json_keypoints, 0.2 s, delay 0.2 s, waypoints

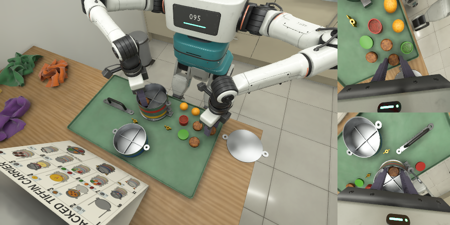R 483 -83 103, 0 0 -100, -71 -71 0, 48. L 458 225 41, 0 1 -100, -96 30 0, 42. Base. Camera 782 253 679, -42 -30 -85, -47 88 -7
{"right": {"points": [482.9, -83.6, 222.9, 507.1, -59.1, 102.9, 458.8, -107.5, 102.8]}, "left": {"points": [458.4, 224.8, 160.9, 428.6, 234.7, 41.0, 487.9, 216.3, 40.8]}, "base": [0.0, 0.0, 0.000]}

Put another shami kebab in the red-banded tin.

{"right": {"points": [487.3, -92.4, 281.0, 500.4, -78.2, 161.1, 473.8, -105.8, 161.0]}, "left": {"points": [454.6, 192.1, 251.9, 424.6, 197.2, 131.9, 484.4, 187.7, 131.8]}}
